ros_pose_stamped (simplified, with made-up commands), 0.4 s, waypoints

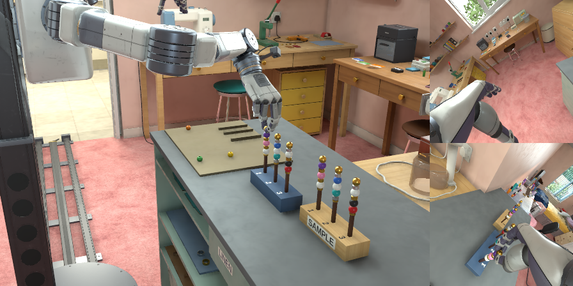R 521 -414 175, 1 0 -100, 18 -98 0, 6, tips 15 36 125, 23 55 126, 6 59 126, -10 42 56, -22 42 51. L 500 375 385, 0 0 -100, -96 -29 0, 96, tips 15 12 123, 21 -106 124, 4 -106 125, -13 -107 122, -28 -104 102. Base. Camera -22 -1452 591, 33 87 -37, 93 -36 0
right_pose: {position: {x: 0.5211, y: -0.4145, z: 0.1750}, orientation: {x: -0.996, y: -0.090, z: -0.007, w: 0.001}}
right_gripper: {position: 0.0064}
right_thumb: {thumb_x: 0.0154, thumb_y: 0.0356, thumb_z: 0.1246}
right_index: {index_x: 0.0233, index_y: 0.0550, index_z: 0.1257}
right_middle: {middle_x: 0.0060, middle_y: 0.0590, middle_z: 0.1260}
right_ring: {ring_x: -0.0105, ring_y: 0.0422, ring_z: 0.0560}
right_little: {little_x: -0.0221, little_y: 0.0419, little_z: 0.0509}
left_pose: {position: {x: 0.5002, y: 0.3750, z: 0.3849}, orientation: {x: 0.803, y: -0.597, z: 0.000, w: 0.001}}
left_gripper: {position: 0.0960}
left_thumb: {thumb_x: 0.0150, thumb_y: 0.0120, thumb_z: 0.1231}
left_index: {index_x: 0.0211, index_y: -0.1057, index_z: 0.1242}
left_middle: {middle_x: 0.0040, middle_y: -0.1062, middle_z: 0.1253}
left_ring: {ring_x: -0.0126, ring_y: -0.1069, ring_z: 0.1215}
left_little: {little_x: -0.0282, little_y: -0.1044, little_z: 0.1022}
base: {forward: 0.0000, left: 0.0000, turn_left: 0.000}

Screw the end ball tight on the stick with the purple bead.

right_pose: {position: {x: 0.5206, y: -0.4141, z: 0.1743}, orientation: {x: -1.000, y: 0.015, z: -0.002, w: 0.001}}
right_gripper: {position: 0.0000}
right_thumb: {thumb_x: 0.0153, thumb_y: 0.0355, thumb_z: 0.1246}
right_index: {index_x: 0.0233, index_y: 0.0555, index_z: 0.1257}
right_middle: {middle_x: 0.0060, middle_y: 0.0595, middle_z: 0.1260}
right_ring: {ring_x: -0.0102, ring_y: 0.0423, ring_z: 0.0559}
right_little: {little_x: -0.0215, little_y: 0.0412, little_z: 0.0510}
left_pose: {position: {x: 0.5001, y: 0.3748, z: 0.3849}, orientation: {x: 0.802, y: -0.597, z: 0.000, w: 0.001}}
base: {forward: 0.0000, left: 0.0002, turn_left: 0.000}
